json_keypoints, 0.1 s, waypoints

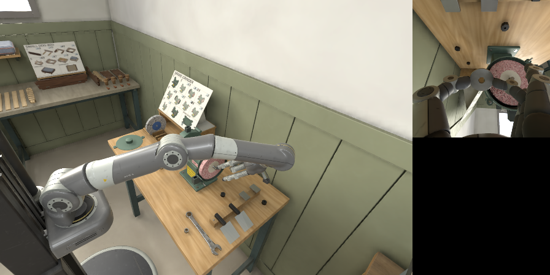R 733 -182 195, 5 70 -72, -100 6 -1, 42, tips 0 -33 158, 30 100 175, 0 32 160, -30 108 170. Base. Camera 125 -645 882, 52 62 -58, 79 -61 5
{"arm": {"points": [727.8, -265.3, 280.7, 764.5, -183.6, 195.0, 702.2, -180.1, 194.3], "thumb": [0.0, -33.2, 158.5], "index": [30.3, 99.5, 174.7], "middle": [0.0, 32.5, 160.5], "ring": [-30.3, 108.3, 170.1]}, "base": [0.0, 0.0, 0.000]}

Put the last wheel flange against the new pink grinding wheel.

{"arm": {"points": [666.1, -279.4, 220.1, 686.4, -169.4, 170.5, 639.6, -167.1, 179.4], "thumb": [0.0, -26.6, 156.3], "index": [30.3, 99.2, 174.9], "middle": [0.0, 21.3, 156.3], "ring": [-30.3, 109.3, 169.4]}, "base": [0.1, 0.0, -0.001]}
